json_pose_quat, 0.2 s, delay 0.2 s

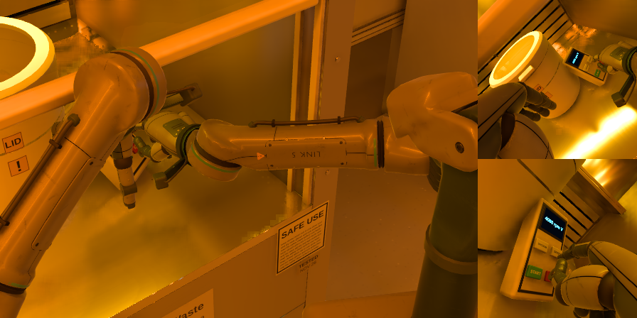R 604 275 990, 39 20 -90, 80 41 44, 0, tips 33 78 94, 29 110 116, 6 29 74, -8 26 68, -19 28 64. L 348 335 1181, 0 0 -100, -90 -43 0, 93, tips 15 10 122, 21 -103 119, 4 -105 123, -13 -106 119, -28 -102 98. Camera -439 277 1835, 77 -11 -63, -14 -99 0
{"right": {"position": [0.604, 0.275, 0.990], "rotation": [0.116, 0.509, 0.831, 0.192], "gripper": 0.000, "thumb": [0.033, 0.078, 0.094], "index": [0.029, 0.110, 0.116], "middle": [0.006, 0.029, 0.074], "ring": [-0.008, 0.026, 0.068], "little": [-0.019, 0.028, 0.064]}, "left": {"position": [0.348, 0.335, 1.181], "rotation": [0.001, 0.846, -0.533, 0.000], "gripper": 0.093, "thumb": [0.015, 0.010, 0.122], "index": [0.021, -0.103, 0.119], "middle": [0.004, -0.105, 0.123], "ring": [-0.013, -0.106, 0.119], "little": [-0.028, -0.102, 0.098]}}

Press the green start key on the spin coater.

{"right": {"position": [0.575, 0.277, 0.961], "rotation": [0.115, 0.510, 0.831, 0.191], "little": [-0.018, 0.028, 0.065]}, "left": {"rotation": [0.000, 0.846, -0.533, 0.000]}}
